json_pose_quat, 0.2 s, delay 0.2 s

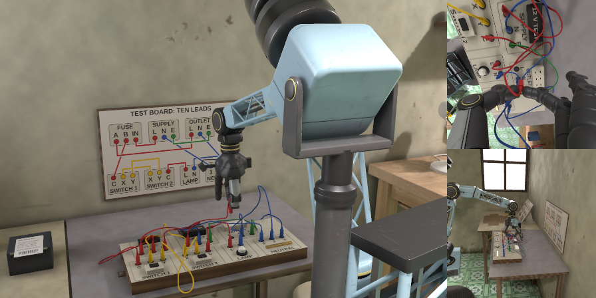R 618 -66 966, -3 -3 -100, 93 -38 -1, 4, tips 0 -16 159, 30 96 176, 0 11 162, -30 95 176. Camera -469 645 1519, 82 -51 -27, -53 -85 0
{"arm": {"position": [0.618, -0.066, 0.966], "rotation": [0.004, 0.830, 0.558, -0.019], "gripper": 0.004, "thumb": [0.000, -0.016, 0.159], "index": [0.030, 0.096, 0.176], "middle": [0.000, 0.011, 0.162], "ring": [-0.030, 0.095, 0.176]}}

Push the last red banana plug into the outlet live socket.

{"arm": {"position": [0.608, -0.060, 0.944], "rotation": [0.001, 0.757, 0.653, -0.008], "gripper": 0.000, "thumb": [0.000, 0.000, 0.149], "middle": [0.000, -0.013, 0.144], "ring": [-0.030, 0.096, 0.175]}}
